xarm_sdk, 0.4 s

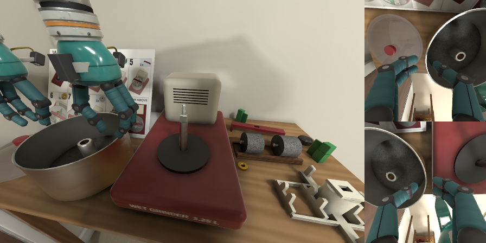R 407 131 135, 0 1 -100, -21 -98 -1, 29, tips 0 -23 145, 12 22 146, -12 22 146. L 452 325 135, 0 1 -100, -21 -98 -1, 30, tips 0 24 146, 12 -23 147, -12 -23 147. Base. Head -2 32. Camera 197 -4 276, 85 -4 -53, -4 -100 0
right.set_servo_cartesian([407.4, 131.5, 135.4, -179.6, 0.1, -12.0])
right.set_gripper_position(192)
right.move_thumb(0.0, -23.4, 145.1)
right.move_index(11.5, 22.3, 146.0)
right.move_middle(-11.5, 22.3, 146.0)
left.set_servo_cartesian([452.0, 325.3, 134.6, -179.6, 0.2, -12.1])
left.set_gripper_position(200)
left.move_thumb(0.0, 24.1, 145.7)
left.move_index(11.5, -22.7, 146.7)
left.move_middle(-11.5, -22.8, 146.7)
base.move(0.0, 0.0, 0.0)
head.move(-2.4, 32.0)

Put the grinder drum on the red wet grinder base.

right.set_servo_cartesian([411.5, 129.7, 126.0, -179.6, 0.1, -12.0])
right.set_gripper_position(202)
right.move_thumb(0.0, -23.6, 144.8)
right.move_index(11.5, 23.2, 146.1)
right.move_middle(-11.5, 23.2, 146.1)
left.set_servo_cartesian([452.9, 323.7, 124.5, -179.6, 0.3, -12.1])
left.set_gripper_position(202)
left.move_thumb(0.0, 24.0, 145.8)
left.move_index(11.5, -22.6, 147.0)
left.move_middle(-11.5, -22.6, 147.0)
base.move(0.0, 0.1, 0.0)
